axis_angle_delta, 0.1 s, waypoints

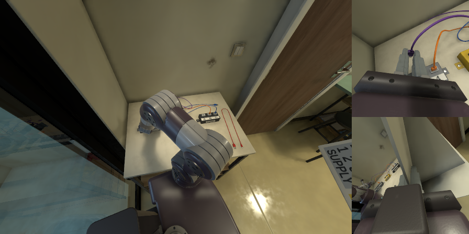R 467 -265 335, 43 88 -22, 72 -48 -49, 7. L 9 609 137, 27 82 -50, 74 -51 -43, 14. Base. Head 70 52. Camera -34 70 741, 21 58 -79, 94 -34 0

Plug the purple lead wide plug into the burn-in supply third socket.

right position: 0.0 0.1 0.1; rotation: 0.88 -0.48 0.00 0.7; gripper: 0.0
left position: -0.9 -2.7 -2.1; rotation: -0.18 -0.71 0.68 16.3; gripper: 0.0
base: 0.0 0.0 0.0
head: -0.1 0.0
